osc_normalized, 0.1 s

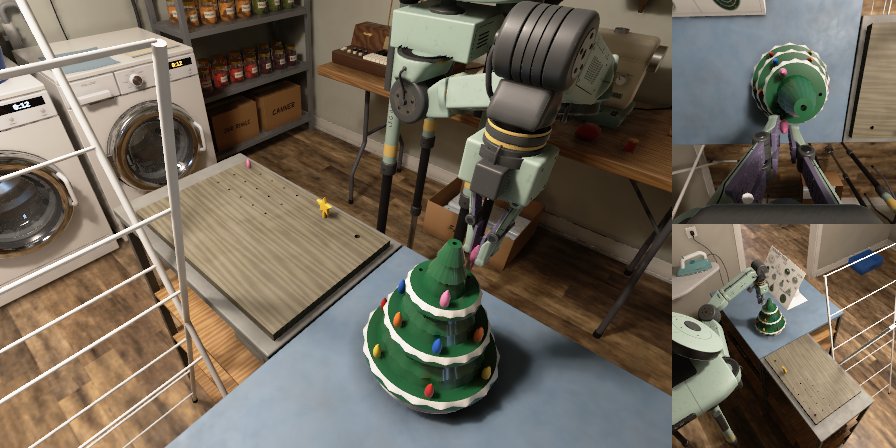R 657 345 241, 0 0 -100, -7 -100 0, 11. Base. Camera 1077 446 591, -59 -49 -63, -64 77 1

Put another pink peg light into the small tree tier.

[0.000, 0.000, -0.044, 0.000, 0.000, 0.000, 0.90, 0.000, 0.000, 0.000]
